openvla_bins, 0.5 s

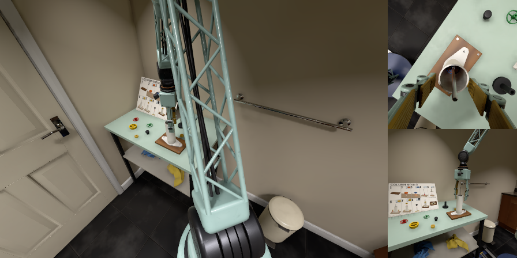R -134 -26 936, 0 77 63, 5 -63 77, 80. Camera 740, 0 -77 -63

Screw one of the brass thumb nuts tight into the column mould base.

166 121 148 128 74 96 116
